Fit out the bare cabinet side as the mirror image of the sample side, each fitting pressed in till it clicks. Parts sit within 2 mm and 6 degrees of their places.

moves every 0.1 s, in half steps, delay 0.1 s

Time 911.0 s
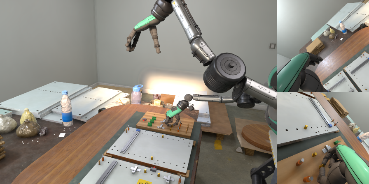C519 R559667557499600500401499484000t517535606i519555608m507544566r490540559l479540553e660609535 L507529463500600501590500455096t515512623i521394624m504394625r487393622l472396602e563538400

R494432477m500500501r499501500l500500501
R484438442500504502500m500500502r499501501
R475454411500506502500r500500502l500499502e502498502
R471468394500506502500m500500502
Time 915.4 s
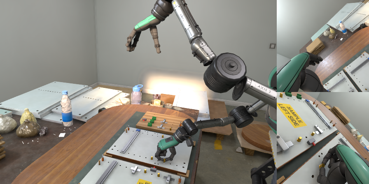C519 R536669468494600499400494502000t517535606i519555607m507544568r490541560l478541555e640623502 L507529463500600501590500455096t515512623i521394624m504394625r487393622l472396602e563538400

R505532507m500500498
R507536507
R507536507t501503499
R508532505
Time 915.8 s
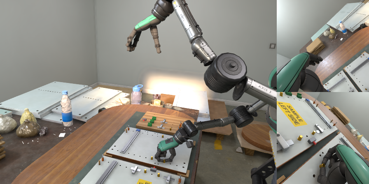C519 R536671468493600499400493502000t517535605i519556606m507544565r490542558l479541553e640623503 L507529463500600501590501455096t515512623i521394624m504394625r487393622l472396602e563538400

R508532505
hold
hold
R506520505
R502510502
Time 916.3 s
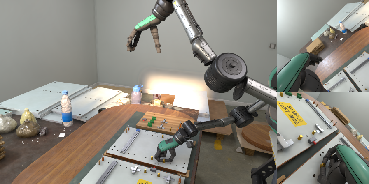C519 R536671468493600498400493502000t517536604i519556606m507544565r490542558l479541553e641623503 L508529463500600501590501455096t515512623i521394624m504394625r487393622l472396602e563538400

R500502502
R500498500i500496500
R500498500t500501499i500499499
Rt500500499i500501499
